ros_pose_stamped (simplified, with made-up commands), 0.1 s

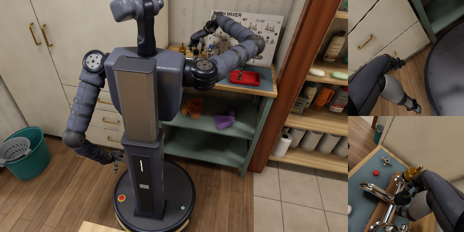R 564 -164 972, 0 -1 -100, 9 100 -1, 25, tips 15 19 124, 15 75 125, 6 43 74, -10 40 66, -22 39 60. L 68 242 409, 0 0 -100, -100 0 0, 96, tips 15 12 123, 21 -106 124, 4 -106 125, -13 -107 122, -28 -104 102. Base. Camera -770 -228 1673, 72 10 -68, 16 -99 1
right_pose: {position: {x: 0.5642, y: -0.1639, z: 0.9717}, orientation: {x: -0.045, y: -0.999, z: 0.006, w: 0.000}}
right_gripper: {position: 0.0252}
right_thumb: {thumb_x: 0.0155, thumb_y: 0.0189, thumb_z: 0.1242}
right_index: {index_x: 0.0147, index_y: 0.0747, index_z: 0.1253}
right_middle: {middle_x: 0.0064, middle_y: 0.0435, middle_z: 0.0742}
right_ring: {ring_x: -0.0098, ring_y: 0.0402, ring_z: 0.0661}
right_little: {little_x: -0.0215, little_y: 0.0392, little_z: 0.0597}
left_pose: {position: {x: 0.0682, y: 0.2417, z: 0.4089}, orientation: {x: 0.707, y: -0.707, z: 0.000, w: 0.000}}
left_gripper: {position: 0.0960}
left_thumb: {thumb_x: 0.0150, thumb_y: 0.0120, thumb_z: 0.1231}
left_index: {index_x: 0.0211, index_y: -0.1057, index_z: 0.1242}
left_middle: {middle_x: 0.0040, middle_y: -0.1062, middle_z: 0.1253}
left_ring: {ring_x: -0.0125, ring_y: -0.1069, ring_z: 0.1215}
left_little: {little_x: -0.0281, little_y: -0.1044, little_z: 0.1022}
base: {forward: 0.0000, left: 0.0000, turn_left: 0.000}

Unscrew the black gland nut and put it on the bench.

right_pose: {position: {x: 0.5643, y: -0.1625, z: 0.9727}, orientation: {x: -0.247, y: -0.969, z: 0.001, w: -0.001}}
right_gripper: {position: 0.0253}
right_thumb: {thumb_x: 0.0157, thumb_y: 0.0189, thumb_z: 0.1242}
right_index: {index_x: 0.0146, index_y: 0.0746, index_z: 0.1253}
right_middle: {middle_x: 0.0057, middle_y: 0.0435, middle_z: 0.0739}
right_ring: {ring_x: -0.0098, ring_y: 0.0402, ring_z: 0.0662}
right_little: {little_x: -0.0211, little_y: 0.0390, little_z: 0.0597}
left_pose: {position: {x: 0.0683, y: 0.2420, z: 0.4085}, orientation: {x: 0.707, y: -0.707, z: 0.000, w: 0.000}}
